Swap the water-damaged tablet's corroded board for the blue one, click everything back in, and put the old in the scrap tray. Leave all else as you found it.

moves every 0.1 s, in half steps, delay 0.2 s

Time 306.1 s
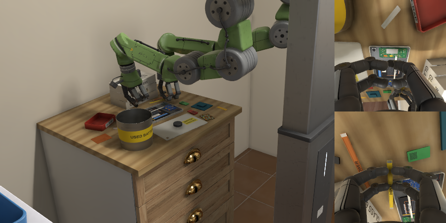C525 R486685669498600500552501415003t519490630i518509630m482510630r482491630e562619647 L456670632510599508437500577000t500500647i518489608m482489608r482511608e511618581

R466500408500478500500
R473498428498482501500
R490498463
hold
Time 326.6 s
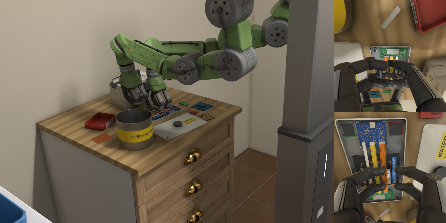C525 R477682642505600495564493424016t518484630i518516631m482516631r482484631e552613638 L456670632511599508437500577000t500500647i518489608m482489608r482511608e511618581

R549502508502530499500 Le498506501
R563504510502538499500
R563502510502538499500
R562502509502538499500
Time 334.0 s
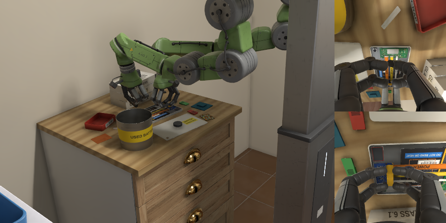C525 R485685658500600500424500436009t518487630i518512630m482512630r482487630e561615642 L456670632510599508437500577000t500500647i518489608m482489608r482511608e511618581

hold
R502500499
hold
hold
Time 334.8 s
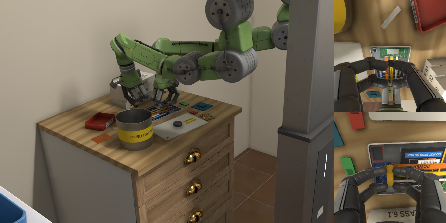C525 R485685658500600500423500436009t518487630i518512630m482512630r482487630e561616642 L456670632511599508437500577000t500500647i518489608m482489608r482511608e511618581

R503502500
hold
R504502499
R504502499
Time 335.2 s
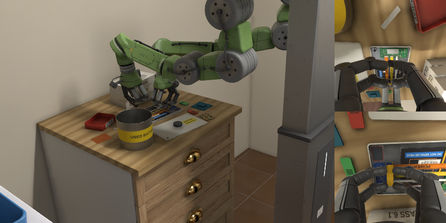C525 R485686658500600500423500436009t518487630i518512630m482512630r482487630e560616642 L456670632511599508437500577000t500500647i518489608m482489608r482511608e511618581

R503506500
R503506500
R503506500
R503504500
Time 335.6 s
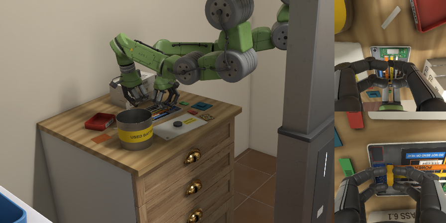C525 R485687658500600500423500436009t518487630i518512630m482512630r482487630e560616642 L456670632511599508437500577000t500500647i518489608m482489608r482511608e511618581

hold
hold
Ri500497499m500496497r500504497
Rt500501500i500499500m500499499r500501499
Rt500499500i500501500m500501500r500499500
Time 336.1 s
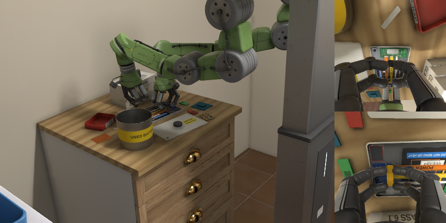C525 R485688658500600500424500436009t518487630i518512630m482512630r482487630e561617642 L456670632511599508437500577000t500500647i518489608m482489608r482511608e511618581

Rt500498500i500502500m500502500
Rt500497500i500503500m500503500r500497500
Rt500497500i500503500m500504500r500497500
Ri500503500r500497500
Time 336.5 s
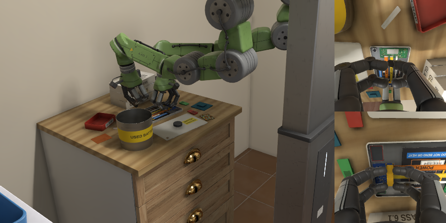C525 R485688658500600500423500436012t518486630i518513630m482513630r482486630e561617642 L456670632511599508437500577000t500500647i518489608m482489608r482511608e511618581

hold
hold
hold
hold
R503494500
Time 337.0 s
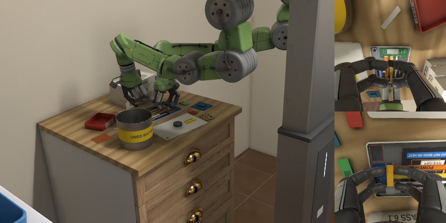C525 R485688658500600500423500436017t518484630i518516630m482516630r482484630e561617642 L456670632511599508437500577000t500500647i518489608m482489608r482511608e511618581

R503490500
R502486499
R499486496498500501500
R494488489493500508500
R490492487490500513500
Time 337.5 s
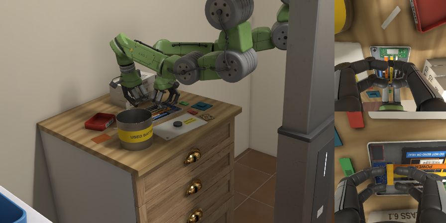C525 R485686658500600500423500436017t518484630i518516630m482516630r482484630e561616642 L456670632511599508437500577000t500500647i518489608m482489608r482511608e511618581

R493496490491500512500
hold
hold
hold
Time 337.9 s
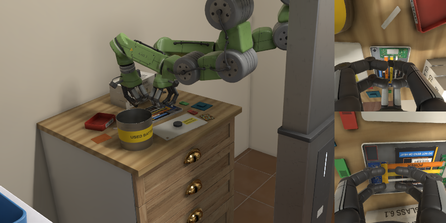C525 R483685656493600495424491436017t518484630i518516630m482516630r482484630e563617642 L456670632511599508437500577000t500500647i518489608m482489608r482511608e511618581

R503502498
R503506498499502498500
R503508498
R502508499
R504510499
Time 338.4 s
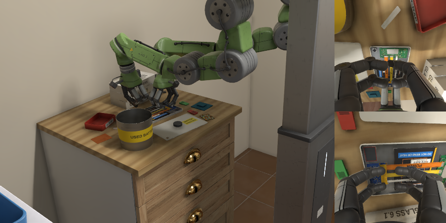C525 R483686656494600494423491437017t518484630i518516630m482516630r482484630e562617643 L456670632511599508437500577000t500500647i518489608m482489608r482511608e511618581

R504510499
R504508499
R504512499t500499501r500499501
R502514499t500499502i500500501
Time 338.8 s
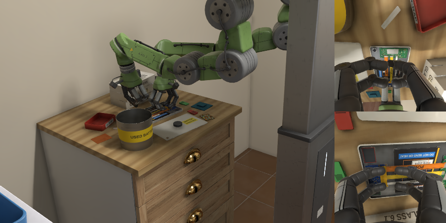C525 R483688656494600494423491437016t518484629i518516630m482516630r482484629e562617643 L456670632510599508437500578000t500500647i518489608m482489608r482511608e511618581

R502516499500500500500
Rt500498503r500498503
hold
R503506498t500497504r500498504
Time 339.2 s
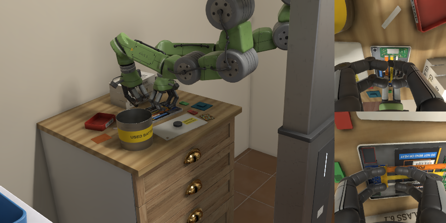C525 R483688656493600495423492437016t518485629i518516631m482516630r482485629e562618643 L456670632510599508437500578000t500500647i518489608m482489608r482511608e511618581

R503496498r500497504
R503486498t500497504r500497504
R504478499
R504470499t500499500r500499500
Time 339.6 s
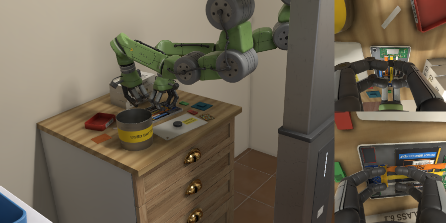C525 R483687656494600494423492437018t518483632i518516631m482516630r482483632e562617642 L456670632511599508437500577000t500500647i518489608m482489608r482511608e511618581

R503470500t500501498r500501498
R503480500t500502498
hold
hold
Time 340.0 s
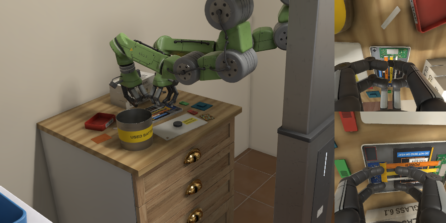C525 R483682656493600494423491437018t518482632i518516631m482516630r482483632e563615642 L456670632510599508437500577000t500500647i518489608m482489608r482511608e511618581

hold
R503492510500488500500t500497500i500503500m500504501r500497500e495486506 Le500490500
R505486526502474499500
R507486555504466499500
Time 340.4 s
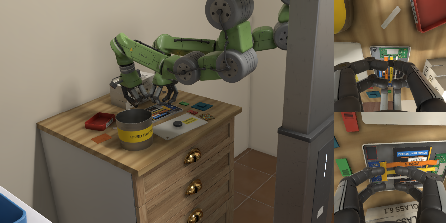C525 R483682656494600494424491436017t518484631i518516631m482516630r482483631e562615643 L456670632511599508437500577000t500500647i518489608m482489608r482511608e511617581

R512496579504462499500m500501500
R511496584503462500500
R509498576503462498500
R509498568503460498500
